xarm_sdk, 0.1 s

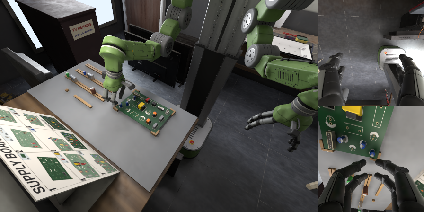R 559 -241 71, 5 -18 -98, 97 26 0, 20, tips 19 -18 147, 18 18 147, -18 16 145, -18 -15 145. L 370 379 117, 0 0 -100, 0 -100 0, 126, tips 18 74 147, 18 -74 147, -18 -74 147, -18 74 147. Base. Camera 844 175 579, -56 -33 -76, -57 82 5
right.set_servo_cartesian([558.9, -241.3, 71.2, 179.9, 10.5, 104.8])
right.set_gripper_position(135)
right.move_thumb(18.5, -18.0, 146.6)
right.move_index(18.4, 18.0, 146.5)
right.move_middle(-18.4, 15.7, 145.3)
right.move_ring(-18.4, -15.5, 145.2)
left.set_servo_cartesian([370.3, 379.2, 117.1, -180.0, 0.1, 0.0])
left.set_gripper_position(850)
left.move_thumb(18.4, 74.0, 146.6)
left.move_index(18.4, -74.1, 146.5)
left.move_middle(-18.4, -74.1, 146.5)
left.move_ring(-18.4, 74.1, 146.5)
base.move(0.0, 0.0, 0.0)

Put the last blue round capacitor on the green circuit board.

right.set_servo_cartesian([551.4, -278.4, 75.5, 180.0, 12.3, 102.9])
right.set_gripper_position(150)
right.move_thumb(18.5, -18.6, 146.7)
right.move_index(18.4, 19.1, 146.2)
right.move_middle(-18.4, 19.1, 146.4)
right.move_ring(-18.4, -18.2, 146.0)
left.set_servo_cartesian([370.4, 379.2, 117.2, -179.9, 0.1, 0.0])
base.move(0.0, 0.1, 0.0)
